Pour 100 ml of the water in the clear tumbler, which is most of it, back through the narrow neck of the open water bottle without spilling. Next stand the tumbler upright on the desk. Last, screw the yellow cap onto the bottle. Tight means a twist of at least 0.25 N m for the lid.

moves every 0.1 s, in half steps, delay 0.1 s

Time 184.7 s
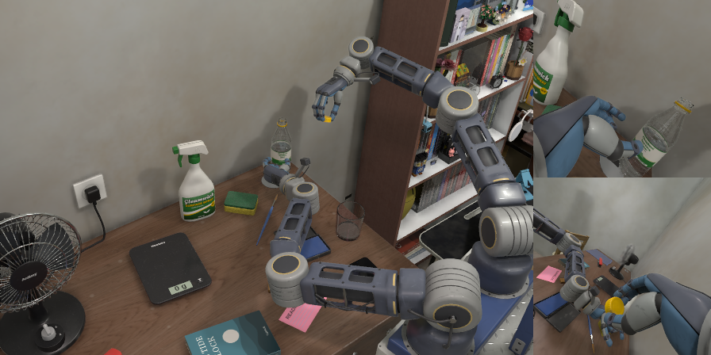C540 R549742605489592462419470450024t513520604i520557605m504557605r492537547e632720583 L515788610515518597599498485026t513487604i513434605m505464563r492466555e521773481

R520488522535500490500
R520490522535500490500 L500498500
R519490521533500491500
R515490519527500493500
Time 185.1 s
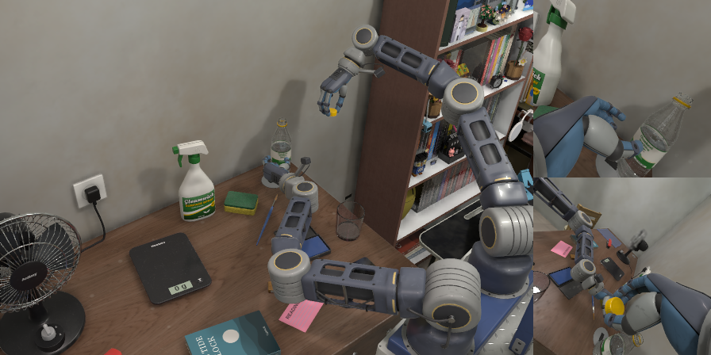C540 R553741610496599485417488445024t512520604i520557605m505557605r492537547e634714581 L515788611515518597599500485026t513487604i513434605m505464563r492466555e522773482

R511492512519500496500
R506496505512500496500 L502498499
R504498502
hold
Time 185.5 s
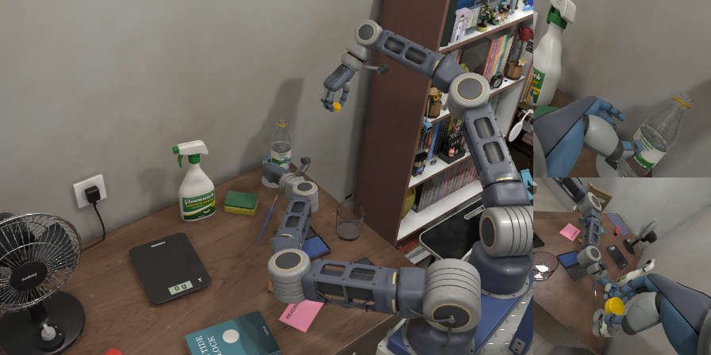C540 R555740614500600500417500444024t512520604i520557605m505557605r492537547e635709578 L515788611515518597599500485026t513487604i513434605m505464563r492466555e522773482

hold
hold
hold
hold
